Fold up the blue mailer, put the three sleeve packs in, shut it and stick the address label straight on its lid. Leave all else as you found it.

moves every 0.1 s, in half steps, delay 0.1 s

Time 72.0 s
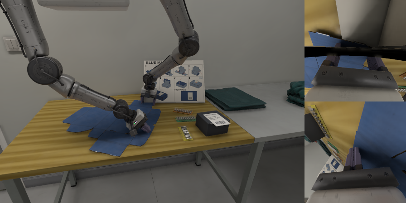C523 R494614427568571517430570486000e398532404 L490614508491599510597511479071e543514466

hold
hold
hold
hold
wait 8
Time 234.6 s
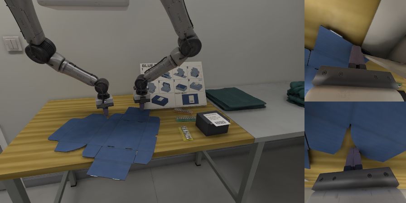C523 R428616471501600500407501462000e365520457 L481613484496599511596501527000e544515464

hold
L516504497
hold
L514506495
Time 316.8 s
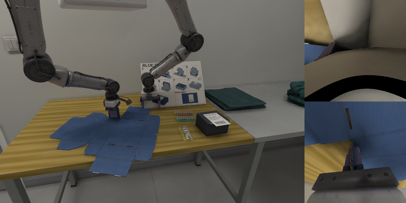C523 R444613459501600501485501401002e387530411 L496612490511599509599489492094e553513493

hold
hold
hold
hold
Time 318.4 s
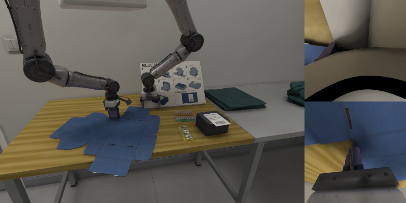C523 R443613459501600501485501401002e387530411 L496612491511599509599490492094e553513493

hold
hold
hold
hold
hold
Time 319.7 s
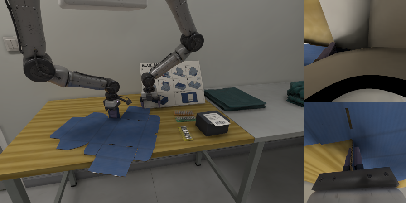C523 R443613459501600501485501401002e387530411 L496612491511599510599490493094e553513493

hold
hold
hold
hold
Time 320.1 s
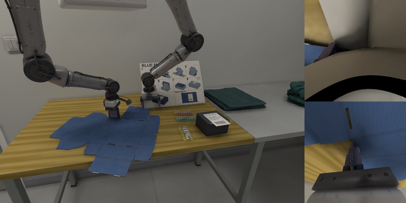C523 R443613459501600501485501401002e387530411 L496612491511599510599490493094e553513493

hold
hold
hold
hold
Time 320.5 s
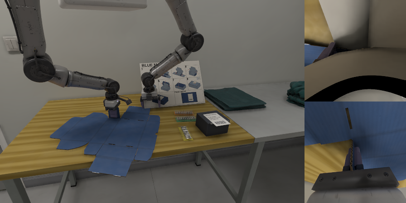C523 R443613459501600501485501401002e387530411 L496612491511599510599490492094e553513493

hold
L540512517
hold
hold
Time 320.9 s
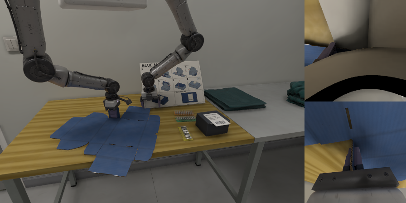C523 R444613459501600501485501401002e387530411 L496612491511599510599490492094e553513493

hold
hold
hold
hold
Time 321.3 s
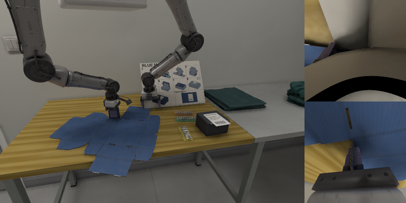C523 R444613459501600501485501401002e387530411 L496612491511599510599490492094e553513493

hold
hold
R454522466 L540512517
hold
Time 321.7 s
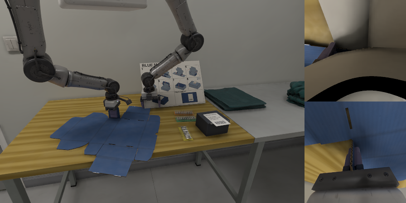C523 R444613459501600501485501401002e387530411 L496612491511599510599490492094e553513493

hold
L541512519
hold
hold
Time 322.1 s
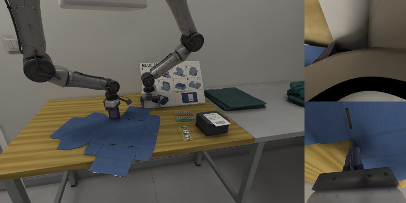C523 R444613459501600501485501401002e387530411 L496612491511599510599490492094e553513493

hold
hold
hold
hold
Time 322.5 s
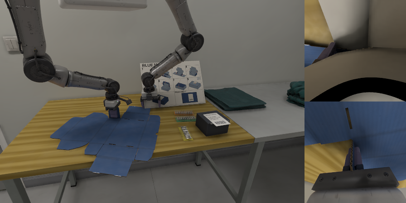C523 R444613459501600501485501401002e387530411 L496612491512599509599489491094e553513493

hold
hold
hold
hold
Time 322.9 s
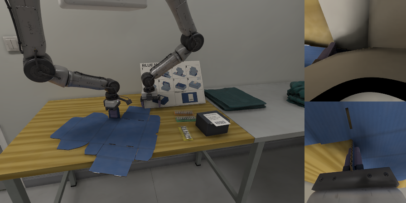C523 R444613459501600501485501401002e387530411 L497612491512599510599489491094e553513493

hold
hold
hold
hold
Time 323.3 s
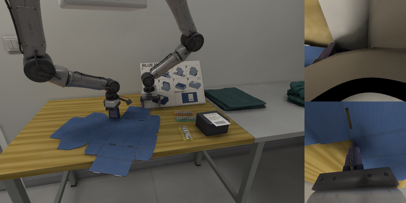C523 R444613459501600501485501401002e388530411 L497612491511599509599489491094e553513493

hold
hold
hold
hold
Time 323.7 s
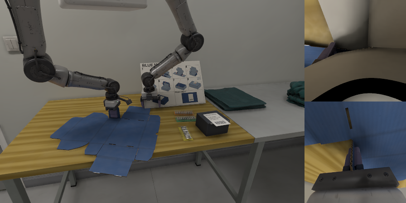C523 R444613459501600501485501401002e388530411 L497612491512599509599489491094e553513493

hold
hold
hold
hold
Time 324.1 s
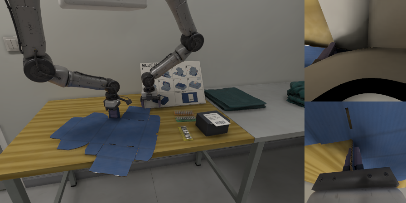C523 R444613459501600501485501401002e388530411 L497612491512599510599489491094e553513493

hold
hold
hold
hold
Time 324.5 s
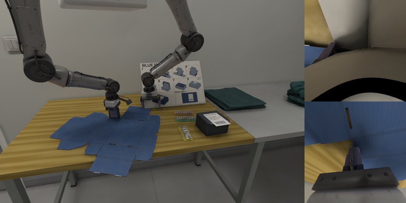C523 R444613459501600501485501401002e388530411 L497612491512599510599489491094e553513493

hold
hold
hold
hold
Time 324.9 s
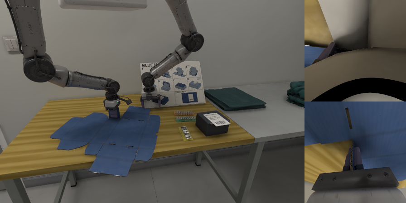C523 R444613459501600501485501401002e388530411 L496612491512599510599489491094e553513493

hold
hold
hold
hold
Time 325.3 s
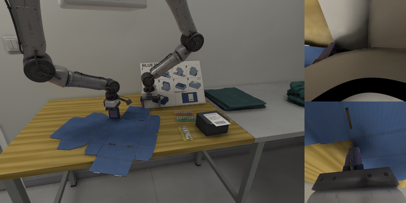C523 R444613459501600501485501401002e388530411 L497612491512599510599489491094e553513493

hold
hold
hold
hold
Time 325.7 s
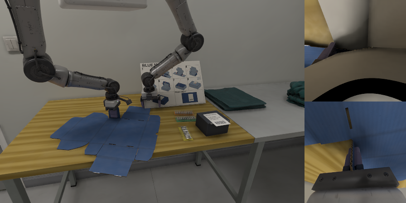C523 R444613459501600501485501401002e388530411 L497612491512599510599489491094e553513493

hold
hold
hold
hold
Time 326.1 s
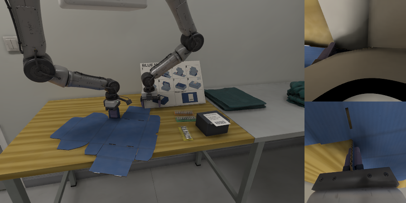C523 R444613459501600501485501401002e388530411 L497612491512599510599489491094e553513493

hold
hold
hold
hold
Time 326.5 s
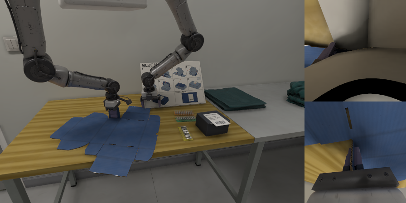C523 R444613459501600501485501401002e388530411 L497612491512599510599489491094e553513493

hold
hold
hold
hold
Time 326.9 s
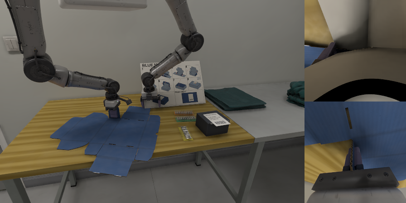C523 R444613459501600501485501401002e387530411 L497612491512599509599489491094e553513493

hold
hold
hold
hold
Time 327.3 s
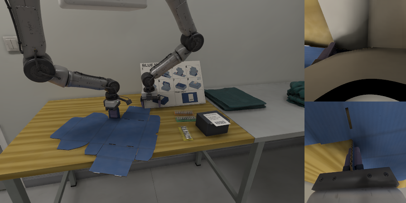C523 R444613459501600501485501401002e387530411 L497612491512599510599489491094e553513493

hold
hold
hold
hold
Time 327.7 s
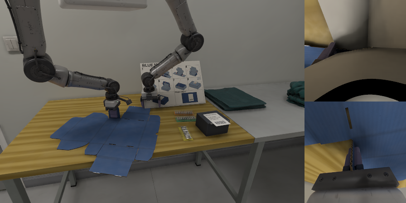C523 R444613459501600501485501401002e388530411 L497612491512599510599489491094e553513493

L540512515
hold
hold
hold
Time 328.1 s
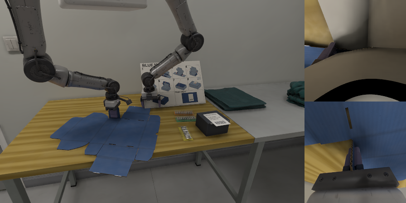C523 R444613459501600501485501401002e388530411 L497612491512599510599489490094e553513493

hold
hold
hold
hold
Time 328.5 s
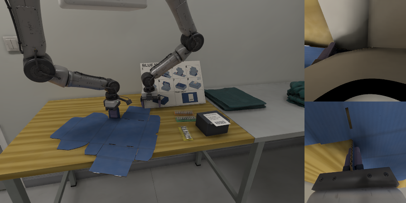C523 R444613459501600501485501401002e387530411 L497612491512599509599489491094e553513493

R452522466
L540512517
R451520465
hold
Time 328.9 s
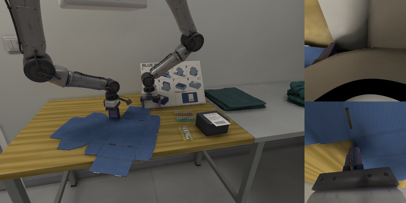C523 R444613459501600501485501401002e387530411 L497612491512599510599489490094e553513493

hold
L541512519
L541512519
hold
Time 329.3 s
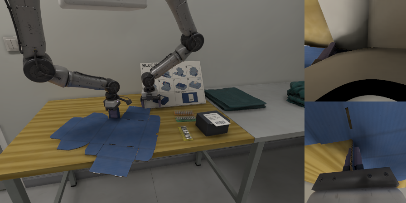C523 R444613459501600501485501401002e387530411 L497612491512599509599489490094e553513493

hold
hold
hold
hold
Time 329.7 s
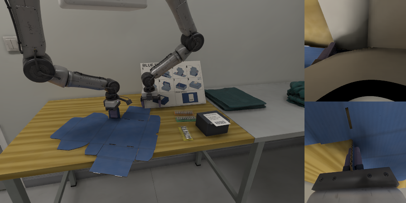C523 R444613459501600501486501401002e387530411 L497611491512599509599489490094e553513493

hold
hold
hold
hold
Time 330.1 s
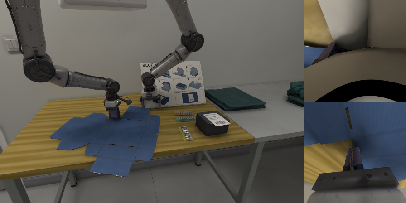C523 R444613459501600501486501401002e388530411 L497611491512599509599489490094e553513493

hold
hold
hold
hold
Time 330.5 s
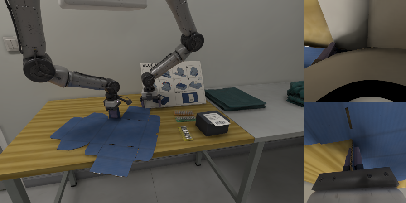C523 R444613459501600501486501401002e387530411 L497611491512599509599489490094e553513493

hold
hold
hold
hold
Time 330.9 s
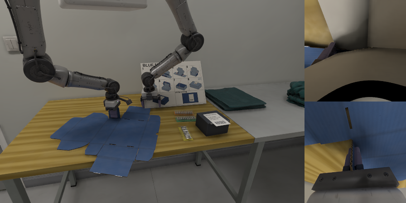C523 R444613459501600501486501401002e387530411 L497611491513599509599488490094e553513493

hold
hold
hold
hold
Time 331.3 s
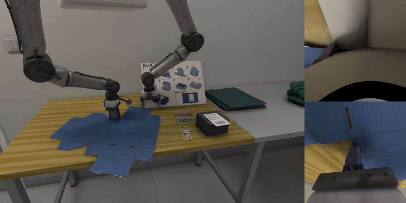C523 R444613459501600501486501401002e388530411 L497611491513599509599488489094e553513493

hold
hold
hold
hold
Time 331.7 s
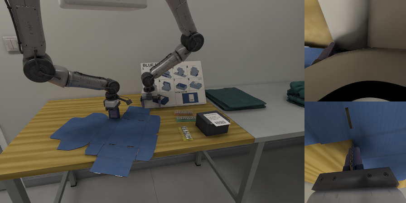C523 R444613458501600501486501401002e387530411 L497611491513599509599488489094e553513493

hold
hold
hold
hold
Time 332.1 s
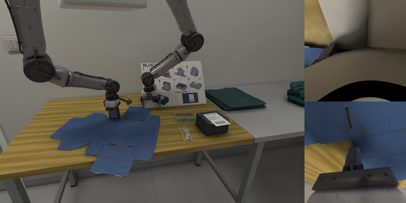C523 R444613459501600501486501401002e387530411 L497611491513599509599488489094e553513493

hold
hold
hold
R450520467
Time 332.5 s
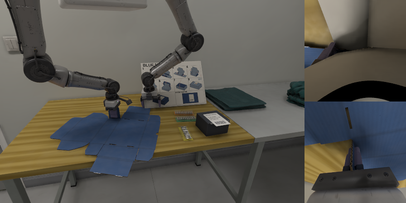C523 R444613459501600501486501401002e388530411 L497611491513599509599488489094e553513493

hold
hold
hold
hold
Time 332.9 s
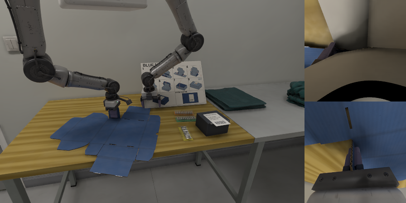C523 R444613459501600501486501401002e388530411 L497611491513599509599488489094e553513493

hold
hold
hold
hold
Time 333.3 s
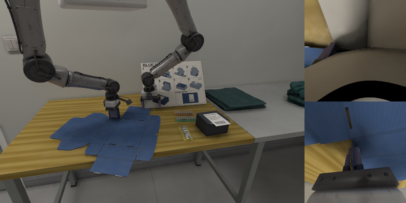C523 R444613459501600501486501401002e387530411 L497611491513599509599488489094e553513493

hold
hold
hold
hold
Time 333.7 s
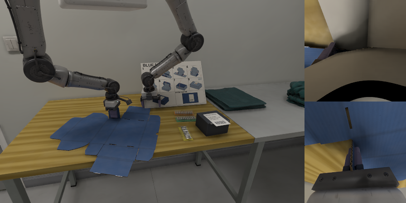C523 R444613458501600501486501401002e387530411 L497611491513599509599488489094e553513493

hold
hold
hold
hold
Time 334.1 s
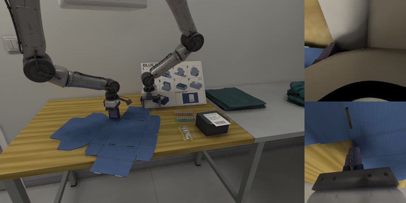C523 R444613459501600501486501401002e387530411 L497611491513599509599488489094e553513493

hold
hold
hold
hold
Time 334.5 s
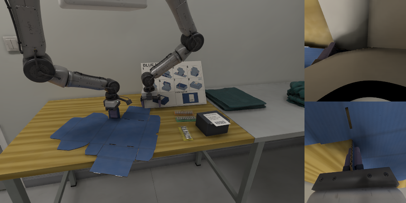C523 R444613459501600501486501401002e387530410 L497611491513599509599488489094e553513493

hold
hold
hold
hold
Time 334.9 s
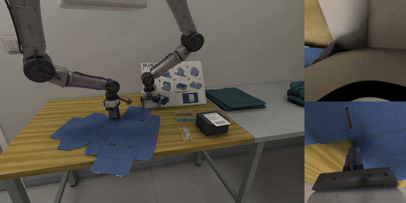C523 R444613458501600501486501401002e387530411 L497611491513599509599488489094e553513493

hold
hold
hold
hold
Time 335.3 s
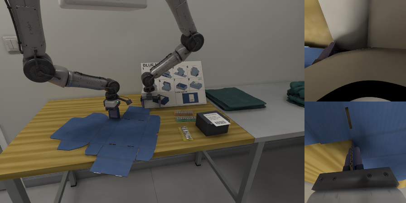C523 R444613459501600501486501401002e387530411 L497611491513599509599488489094e553513493

hold
hold
hold
hold
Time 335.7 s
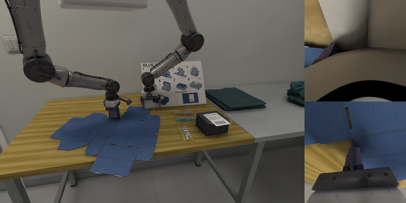C523 R444613458501600501486501401002e387530411 L497611491513599509599488489094e553513493

hold
R450520467
hold
hold
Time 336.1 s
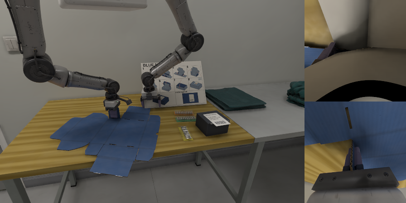C523 R444613458501600501486501401002e387530411 L497611491513599509599488489094e553513493

hold
hold
hold
L538512518
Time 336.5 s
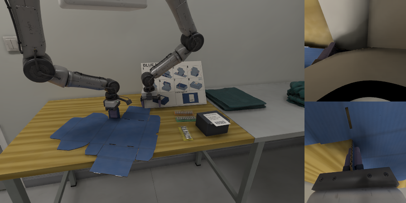C523 R444613459501600501486501401002e387530411 L497611491513599509599488489094e553513493

hold
hold
hold
hold
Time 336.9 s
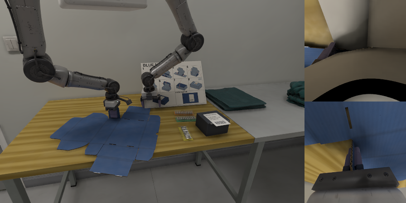C523 R444613459501600501486501401002e387530411 L497611491513599509599488489094e553513493

hold
hold
hold
hold
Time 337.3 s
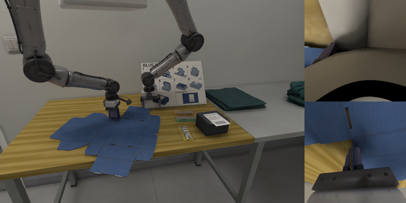C523 R444613458501600501486501401002e387530411 L497611491513599509599488489094e553513493

hold
hold
hold
hold
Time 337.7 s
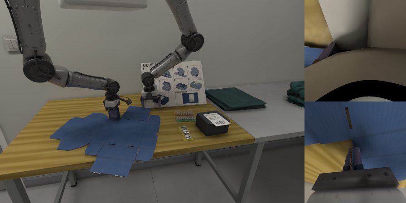C523 R444613458501600501486501401002e387530411 L497611491513599509599488489094e553513493

hold
hold
hold
hold
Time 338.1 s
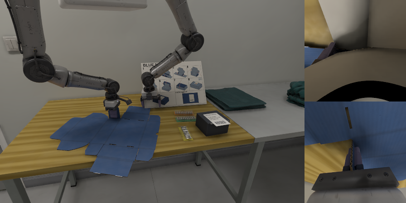C523 R444613458501600501486501401002e387530410 L497611491513599509599488489094e553513493

hold
hold
hold
hold
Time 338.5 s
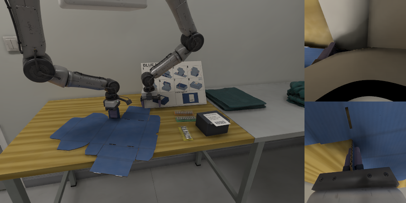C523 R444613458501600500486501401002e387530411 L497611491513599509599488489094e553513493

hold
hold
hold
hold
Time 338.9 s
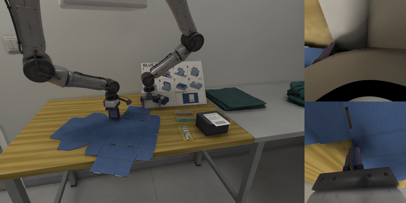C523 R444613459501600501486501401002e387530410 L497611491513599509599488489094e553513493

hold
hold
hold
hold
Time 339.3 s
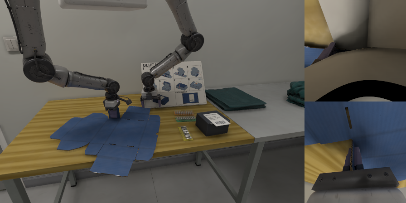C523 R444613458501600500486500401002e387530411 L497611491513599509599488489094e553513493

hold
hold
hold
hold
